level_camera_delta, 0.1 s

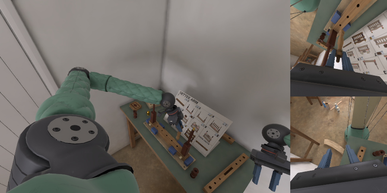R 481 585 166, -28 74 -61, -91 0 42, 46. L 213 599 454, 45 86 -24, 46 1 89, 21. Base. Camera 833, 0 62 79, 100 1 0

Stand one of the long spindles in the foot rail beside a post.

R500500500 L504532488500504498479 B500500500
